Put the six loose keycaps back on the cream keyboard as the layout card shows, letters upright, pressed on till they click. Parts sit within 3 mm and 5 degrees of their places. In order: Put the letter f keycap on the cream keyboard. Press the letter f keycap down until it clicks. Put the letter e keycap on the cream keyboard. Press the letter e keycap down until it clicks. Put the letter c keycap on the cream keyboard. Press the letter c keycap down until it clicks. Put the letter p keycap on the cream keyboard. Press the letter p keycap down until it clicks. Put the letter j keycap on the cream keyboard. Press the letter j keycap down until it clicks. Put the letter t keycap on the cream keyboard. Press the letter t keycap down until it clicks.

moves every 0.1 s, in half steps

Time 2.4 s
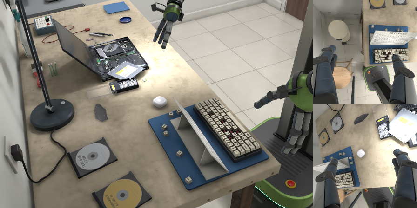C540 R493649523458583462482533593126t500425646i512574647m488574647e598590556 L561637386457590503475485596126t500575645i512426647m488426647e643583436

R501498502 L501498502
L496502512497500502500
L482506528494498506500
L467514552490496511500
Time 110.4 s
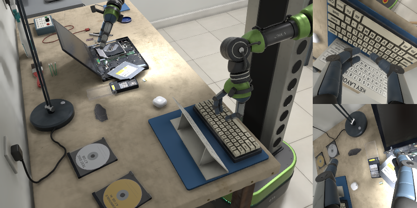C540 R434649530458583462482533593126t500425646i512574647m488574647e540605563 L545680449466594505564527428022t500520646i512482647m488482646e631602479

L526466533472494542500t500511500i500488500m500487501
L528468532472494542500t500506500i500493500m500492501
L532470532472494542500t500510500i500489500m500488500
L543462527473494539500t500505500i500495500m500495500
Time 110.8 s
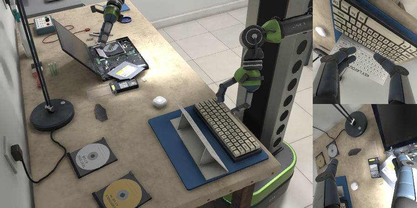C540 R434649530458583462482533593126t500425646i512574647m488574647e540605563 L549674454445583489560530426044t500531646i512470647m488470647e648595473

L559448521473494532500t500512500i500488500m500488500
L574434512477494520500t500504500i500496500m500496500
L582426502482494502500t500510500i500489500m500489500
L578430495490494488500t500504499i500495499m500496499
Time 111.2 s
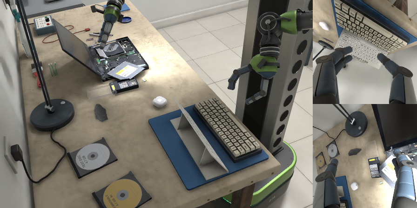C540 R434649530458583462482533593126t500425646i512574647m488574647e540605563 L561664456439575477560526424063t500540646i512461647m488461647e657587451

L568440494494496480500t500512499i500488499m500488499
L550458496499496479500t500517500i500483500m500483500
L531476499t500520500i500479500m500479500
Lt500526500i500474500m500474500
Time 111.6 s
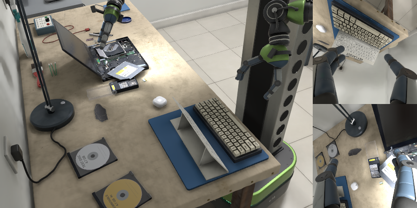C540 R434649530458583462482533593126t500425646i512574647m488574647e540605563 L569657455447581475564519425101t500559646i512441647m488442647e660583444

Lt500518500
L501498502
Lt500504500
hold
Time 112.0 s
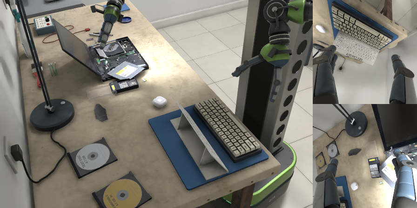C540 R434649530458583462482533593126t500425646i512574647m488574647e540605563 L569657455447581475564519425126t500575646i512426647m488426647e660583444

Lt500501500
hold
hold
L498500501
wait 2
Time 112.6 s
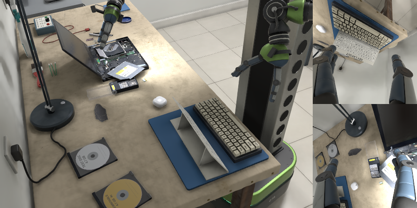C540 R434649530458583462482533593126t500425646i512574647m488574647e540605563 L569657455447581475564519425126t500575646i512426647m488426647e660583444

L501500502
hold
hold
hold
hold
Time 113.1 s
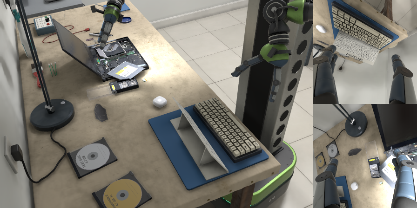C540 R434649530458583462482533593126t500425646i512574647m488574647e540605563 L569657455447581475564519425126t500575646i512426647m488426647e660583444

hold
hold
hold
hold
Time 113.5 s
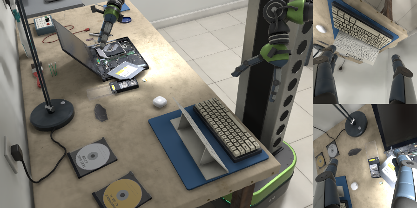C540 R434649530458583462482533593126t500425646i512574647m488574647e540605563 L569657455447581475564519425126t500575646i512426647m488426647e660583444

done
